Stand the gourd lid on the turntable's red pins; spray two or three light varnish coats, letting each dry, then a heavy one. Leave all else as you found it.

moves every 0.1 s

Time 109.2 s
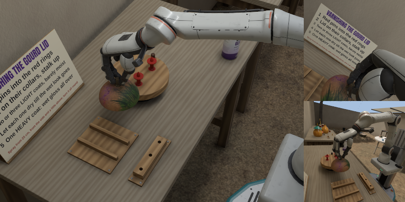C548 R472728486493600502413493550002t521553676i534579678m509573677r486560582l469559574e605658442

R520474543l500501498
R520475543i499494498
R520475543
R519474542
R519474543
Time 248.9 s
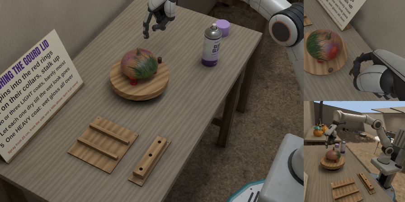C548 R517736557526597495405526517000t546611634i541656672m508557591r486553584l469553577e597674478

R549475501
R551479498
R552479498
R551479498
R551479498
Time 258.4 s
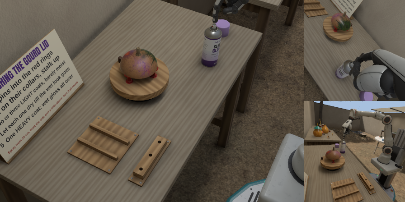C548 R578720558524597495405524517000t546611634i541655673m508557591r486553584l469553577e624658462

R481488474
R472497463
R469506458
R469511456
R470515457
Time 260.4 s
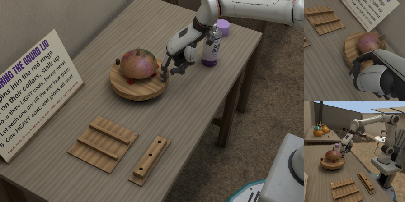C548 R531752516525597495405525517000t546611634i542656673m508557591r486553584l469553577e618655448

R501502553
R490501553
R480498550i499500500
R475493545
R484478539
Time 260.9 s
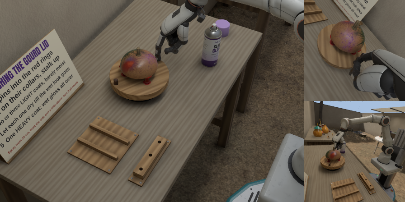C548 R525751542525597494405526517000t546611634i541656672m508557591r486553584l469553577e605664467

R498463534
R518457524
R532461516
R542467509
R546472503
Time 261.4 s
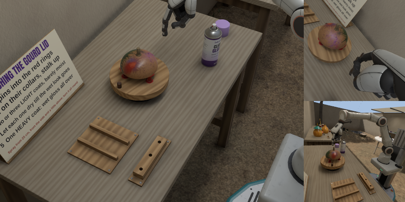C548 R535732554525597496405525517000t546611634i540656672m508557591r486553584l469553577e608665470

R549474500
R550474500
R551474501
R550477501
R550486504
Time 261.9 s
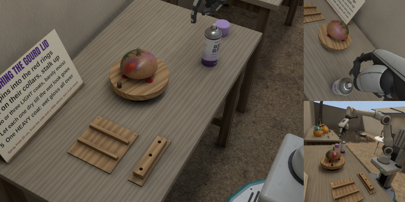C548 R561718555524597496405525518000t546611634i540656672m508557591r486553584l469553577e619659463

R549496507
R539504508
R527507506
R513504503
R504501501
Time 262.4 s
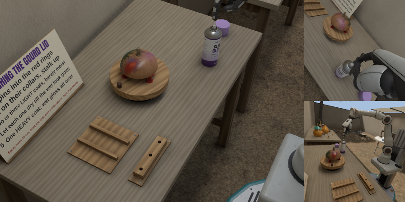C548 R579719559525597496405525517000t546611634i540656672m508557591r486553584l469553577e624658462

hold
hold
R501504499
R501510499
R503518499
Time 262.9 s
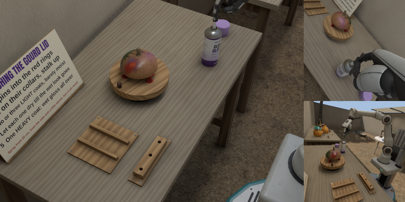C548 R579721559526597496405526517000t546611634i540656672m508557591r486553584l469553577e624658463

R505522499
R504516499
R503512499i500499500
hold
Ri500498501
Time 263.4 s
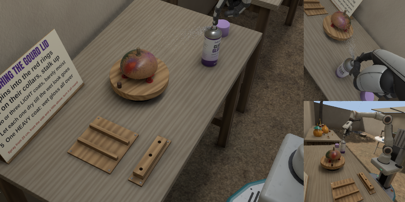C548 R580725559521598496404521518000t546611634i541657671m508557591r486553584l469553577e625658461

hold
R500506499i500497501
R498496499
R496485499i500497501
R497484499
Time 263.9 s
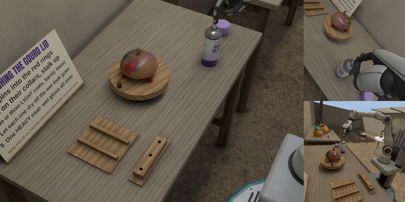C548 R579723559523597495404524518000t546611634i541655672m508557591r486553584l469553577e624658462

R499486499i500501500
R500493499
hold
hold
hold
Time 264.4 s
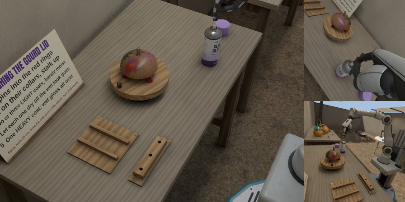C548 R579719559526597496405526517000t546611634i541656672m508557591r486553584l469553577e624658463

hold
hold
hold
hold
hold
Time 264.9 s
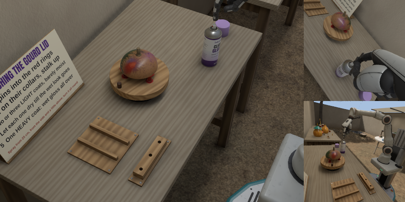C548 R579719559526597495405526517000t546611634i541656672m508557591r486553584l469553577e624658463

hold
hold
hold
hold
hold
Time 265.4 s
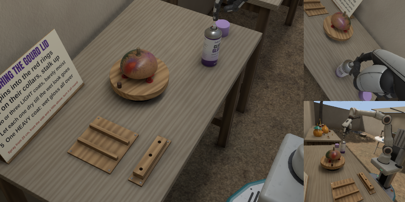C548 R579719559526597495405526517000t546611634i541656672m508557591r486553584l469553577e624658463

hold
hold
hold
hold
hold
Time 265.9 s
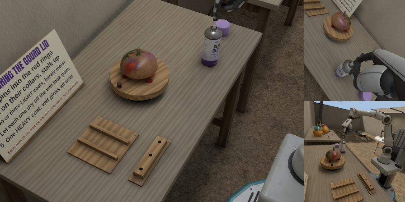C548 R579719559526597495405526517000t546611634i541656672m508557591r486553584l469553577e624658463

hold
hold
hold
hold
hold
